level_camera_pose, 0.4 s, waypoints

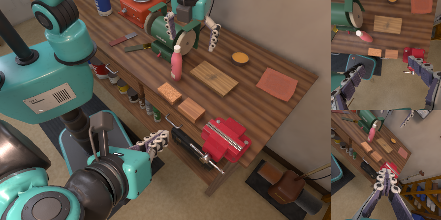R -16 378 176, 42 61 67, 90 -32 -28, 0. L 71 381 488, 12 98 17, 88 -2 -47, 112. Camera 730, -2 84 55, 100 2 0
R496594294542561567590468472000 L518595372512598517588498453112

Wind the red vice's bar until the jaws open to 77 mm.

R508595299564531571577478440000 L525594367518597518570500429112
